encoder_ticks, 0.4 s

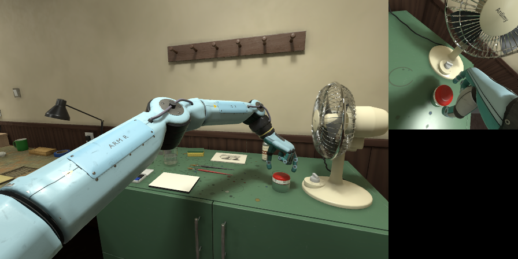R joints -1 74 -58 40 21 67 69, 987 -376 92, 0 0 -100, -4 -100 0, 45, tips 15 6 124, 15 87 125, 6 45 64, -10 42 57, -22 41 52. Torso joints 608. Camera 228 -318 403, 91 34 -22, 34 -94 -4
2037,2886,1383,2503,2287,2813,2833,45,15,6,124,15,87,125,6,45,64,-10,42,57,-22,41,52,608

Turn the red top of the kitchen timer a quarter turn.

1910,2757,1335,2759,2276,2741,2762,61,15,-5,124,15,99,126,6,44,74,-10,42,63,-21,39,58,609
